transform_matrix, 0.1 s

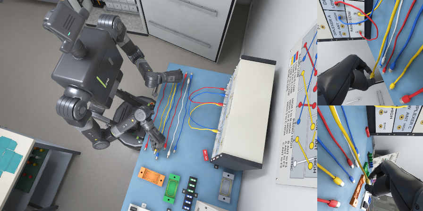R 357 -264 81, -1 -77 -64, 100 -6 5, 3, tips 14 34 124, 16 58 126, 7 45 64, -10 43 57, -22 41 52. L 356 215 81, 5 77 -64, -100 3 -5, 2, tips 14 -35 125, 16 -59 126, 7 -45 64, -10 -43 57, -22 -41 51. Base. Camera 529 -346 1150, -21 29 -93, 95 29 -12
right matrix: 0.076 0.997 -0.012 0.357 0.641 -0.057 -0.765 -0.264 -0.764 0.050 -0.644 0.081; gripper: 0.003; thumb: 0.014 0.034 0.124; index: 0.016 0.058 0.126; middle: 0.007 0.045 0.064; ring: -0.010 0.043 0.057; little: -0.022 0.041 0.052
left matrix: 0.024 -0.998 0.054 0.356 -0.643 0.027 0.765 0.215 -0.766 -0.053 -0.641 0.081; gripper: 0.002; thumb: 0.014 -0.035 0.125; index: 0.016 -0.059 0.126; middle: 0.007 -0.045 0.064; ring: -0.010 -0.043 0.057; little: -0.022 -0.041 0.051
base: 0.000 0.000 0.000

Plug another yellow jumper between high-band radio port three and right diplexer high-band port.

right matrix: 0.075 0.997 -0.012 0.358 0.641 -0.058 -0.765 -0.263 -0.764 0.050 -0.644 0.081; gripper: 0.000; thumb: 0.016 0.042 0.122; index: 0.017 0.050 0.123; middle: 0.006 0.044 0.064; little: -0.021 0.041 0.052
left matrix: 0.023 -0.998 0.054 0.356 -0.643 0.026 0.766 0.216 -0.766 -0.052 -0.641 0.081; gripper: 0.000; thumb: 0.016 -0.044 0.122; index: 0.017 -0.049 0.123; little: -0.021 -0.041 0.052
